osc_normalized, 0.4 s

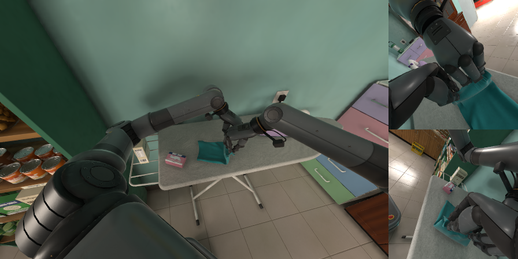R 487 100 972, -2 5 -100, -36 93 5, 0, tips 16 35 125, 24 49 124, 6 49 126, -13 48 121. L 559 134 968, 0 -1 -100, -35 94 -1, 0, tips 17 -36 124, 24 -52 125, 6 -50 126, -13 -48 121. Camera 120 45 1408, 61 40 -69, 55 -84 0

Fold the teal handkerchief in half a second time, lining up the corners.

[-0.144, 0.383, -0.088, 0.000, 0.000, 0.001, 0.99, 0.000, 0.000, 0.000, 0.000, 0.000, 0.000, 0.000, 0.000, 0.000, 0.000, 0.000, 0.000, -0.136, 0.356, -0.100, 0.000, 0.000, 0.001, 0.99, 0.000, 0.000, 0.000, 0.000, 0.000, 0.000, 0.000, 0.000, 0.000, 0.000, 0.000, 0.000]
